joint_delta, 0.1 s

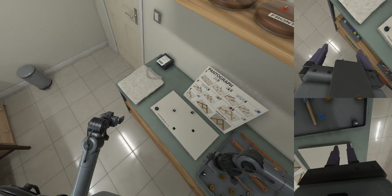R joints 53 77 -97 124 -56 -30 73, 251 -352 98, 0 0 -100, -82 58 0, 26. L joints -27 -2 3 133 -3 -78 0, 369 260 163, 47 2 -88, 1 -100 -2, 94. Torso joints 573. Base. Camera 220 14 864, 42 10 -90, 23 -97 0

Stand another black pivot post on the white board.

R452560478541575468437500 L500502499500501500501500 B500500500
